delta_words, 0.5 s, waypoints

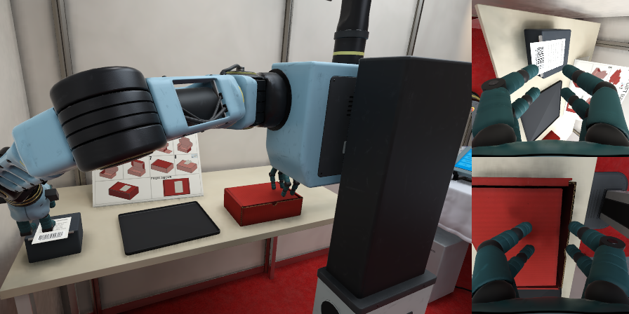R 188 385 915, 0 100 0, 41 0 -91, 46, tips 18 -31 131, 19 31 131, -19 31 131, -19 -32 131. L -437 326 566, -31 71 64, -31 -71 64, 30, tips 19 23 131, 19 -23 131, -19 -23 132, -19 23 131. Base. Camera 1273, 1 28 96, 100 -4 0

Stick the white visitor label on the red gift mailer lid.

R right 7 up 13 away 65 tipaway 0 close 19t500510500i500490500m500491500r500509500 L right 8 down 50 near 16 tipaway 22 tipleft 11 close 1t500499500m500501500r500499500 B500500500
